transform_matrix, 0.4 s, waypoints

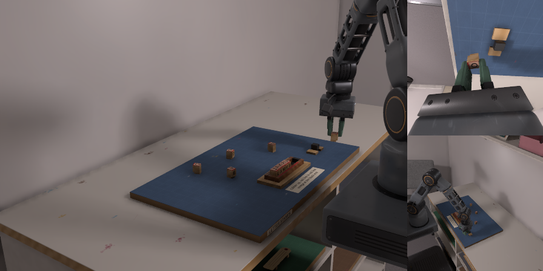R 342 -286 84, 1 0 -100, 96 27 1, 19. Base. Camera -130 997 546, 57 -75 -33, -81 -59 -3
matrix: -0.267 0.964 0.008 0.342 0.964 0.267 -0.004 -0.286 -0.006 0.007 -1.000 0.084; gripper: 0.019
base: 0.000 0.000 0.000

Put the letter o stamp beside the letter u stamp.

matrix: -0.060 0.998 0.002 0.379 0.998 0.060 0.001 -0.137 0.001 0.002 -1.000 0.090; gripper: 0.000
